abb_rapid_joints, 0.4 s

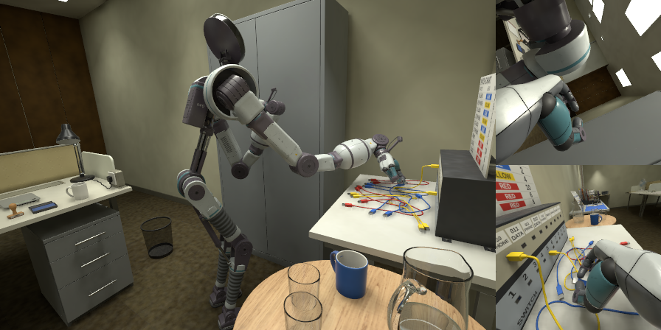R joints 58 8 5 64 -51 -114 145, 750 -530 839, 21 -59 -78, -93 -37 3, 0, tips 23 44 135, 27 72 137, 9 57 77. L joints 37 -1 -34 137 -148 -111 105, 314 237 1276, 17 97 18, 98 -18 1, 7, tips 24 -39 133, 26 -78 136, 9 -54 93. Torso joints 493. Base. Camera -336 -1247 1251, 38 89 -24, 91 -40 -7
T_ROB_R: MoveAbsJ [58.3,7.6,5.0,63.9,-51.2,-113.9,145.4], vmax, fine, tool0;
T_ROB_R: g_MoveTo 0.0;
T_ROB_R: Set_thumb [22.9,44.2,134.8];
T_ROB_R: Set_index [26.6,72.4,137.1];
T_ROB_R: Set_middle [8.9,56.5,77.3];
T_ROB_L: MoveAbsJ [37.4,-1.3,-33.9,137.3,-147.6,-110.6,104.9], vmax, fine, tool0;
T_ROB_L: g_MoveTo 6.9;
T_ROB_L: Set_thumb [23.8,-38.6,133.0];
T_ROB_L: Set_index [26.5,-77.5,135.5];
T_ROB_L: Set_middle [8.9,-54.3,93.2];
Set_torso [493.2];
Set_base [0.0,0.0,0.0];

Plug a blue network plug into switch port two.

T_ROB_R: MoveAbsJ [50.6,9.0,1.3,76.2,-47.8,-110.0,137.3], vmax, fine, tool0;
T_ROB_R: g_MoveTo 0.2;
T_ROB_R: Set_thumb [25.9,57.2,127.8];
T_ROB_R: Set_index [29.6,59.4,130.1];
T_ROB_R: Set_middle [8.9,56.4,78.2];
T_ROB_L: MoveAbsJ [37.4,-1.4,-34.0,137.4,-147.8,-110.4,104.8], vmax, fine, tool0;
T_ROB_L: g_MoveTo 6.6;
T_ROB_L: Set_thumb [23.8,-38.7,133.0];
T_ROB_L: Set_index [26.4,-77.4,134.8];
T_ROB_L: Set_middle [8.9,-54.4,92.4];
Set_base [-0.1,0.0,0.0];
